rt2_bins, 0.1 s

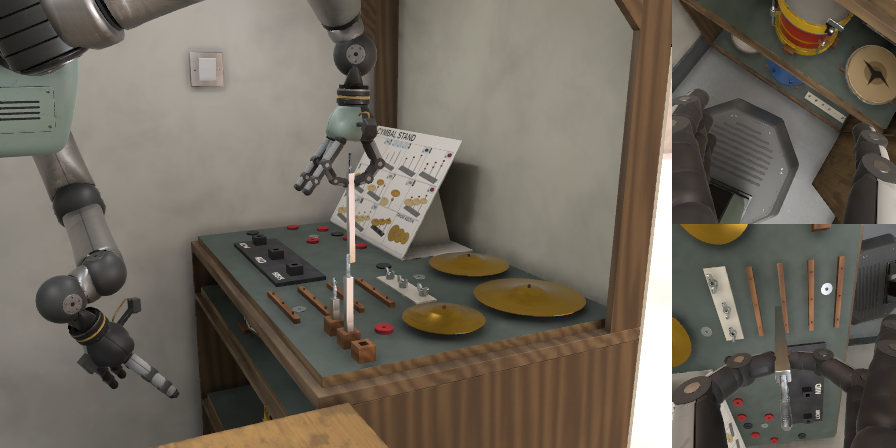R 582 -199 1036, -5 1 -100, -99 16 5, 6, tips 0 -14 128, 23 89 140, 0 10 131, -23 89 140. L 211 -84 699, 54 16 -83, 37 -93 6, 126, tips 0 76 145, 23 -74 147, 0 -74 147, -23 -74 147. Base. Camera -43 -1188 1254, 50 83 -24, 86 -52 -1

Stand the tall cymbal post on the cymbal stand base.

0 127 130 129 127 127 128 255 128 128 128 128 128 128 128 128 128 128 128 128 127 129 128 128 128 128 0 128 128 128 128 128 128 128 128 128 128 128 128 117 142 130
